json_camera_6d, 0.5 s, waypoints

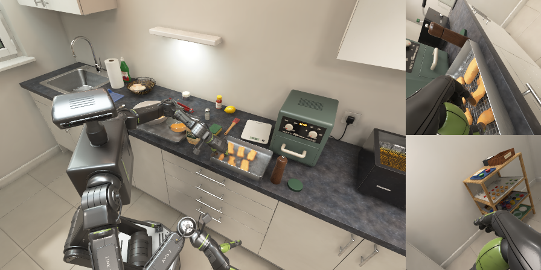R 138 427 746, 89 26 37, 14 63 -76, 96, tips 15 -12 123, 21 106 124, 4 106 126, -13 107 121, -27 101 104. L 100 108 1211, 13 49 86, -94 -22 27, 20, tips 15 -22 125, 15 -71 125, 7 -44 74, -10 -41 66, -21 -39 60. Base. Camera 911, 1 -77 -63
{"right": {"position": [0.138, 0.427, 0.746], "rotation": [0.431, -0.734, -0.524, 0.140, 0.629, -0.765], "gripper": 0.096, "thumb": [0.015, -0.012, 0.123], "index": [0.021, 0.106, 0.124], "middle": [0.004, 0.106, 0.126], "ring": [-0.013, 0.107, 0.121], "little": [-0.027, 0.101, 0.104]}, "left": {"position": [0.100, 0.108, 1.211], "rotation": [-0.321, 0.846, -0.425, -0.937, -0.221, 0.270], "gripper": 0.020, "thumb": [0.015, -0.022, 0.125], "index": [0.015, -0.071, 0.125], "middle": [0.007, -0.044, 0.074], "ring": [-0.010, -0.041, 0.066], "little": [-0.021, -0.039, 0.060]}, "base": [0.000, 0.000, 0.000]}

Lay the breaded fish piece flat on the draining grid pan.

{"right": {"position": [0.138, 0.427, 0.746], "rotation": [0.431, -0.735, -0.524, 0.140, 0.628, -0.765], "gripper": 0.096, "thumb": [0.015, -0.013, 0.123], "index": [0.021, 0.106, 0.124], "middle": [0.004, 0.106, 0.125], "ring": [-0.013, 0.106, 0.122], "little": [-0.028, 0.104, 0.102]}, "left": {"position": [0.106, 0.008, 1.153], "rotation": [-0.391, 0.742, -0.545, -0.916, -0.257, 0.306], "gripper": 0.020, "thumb": [0.015, -0.023, 0.125], "index": [0.015, -0.071, 0.125], "middle": [0.007, -0.044, 0.074], "ring": [-0.010, -0.041, 0.067], "little": [-0.021, -0.039, 0.060]}, "base": [0.000, 0.000, 0.000]}
